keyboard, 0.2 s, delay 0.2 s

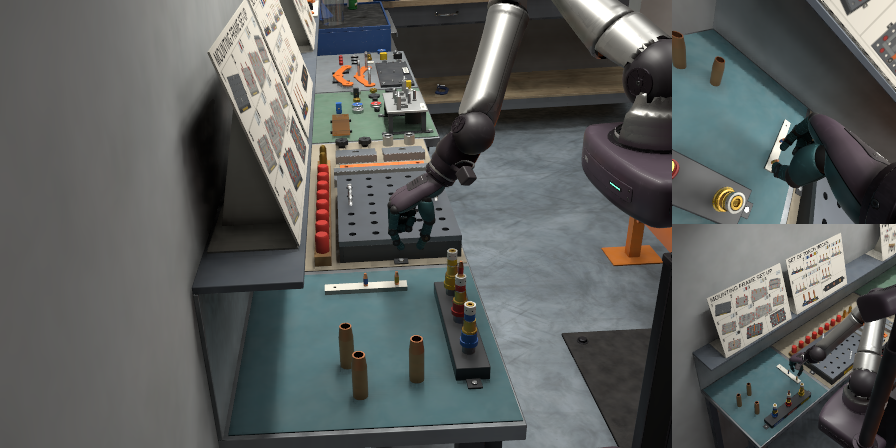R 105 633 1174, 0 100 1, -100 0 -1, 10, tips 15 29 125, 15 65 125, 6 43 74, -10 40 66, -21 39 59. Base. Camera 753, -3 45 89, 100 6 0

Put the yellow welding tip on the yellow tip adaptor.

> a4 f16 w7
